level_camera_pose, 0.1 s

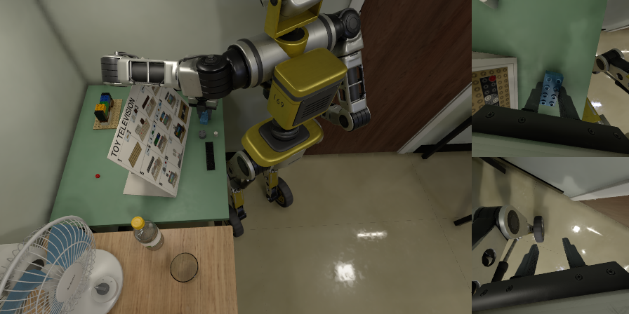R 366 1101 819, 0 100 0, 74 0 67, 48. L -96 897 732, 0 100 0, 99 0 -15, 31. Base. Camera 1677, 3 86 51, 100 -4 0
R592775455500600500574500567048 L476724433500600500599500485031 B500500500

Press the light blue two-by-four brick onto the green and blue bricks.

L476724433500600500599500485001
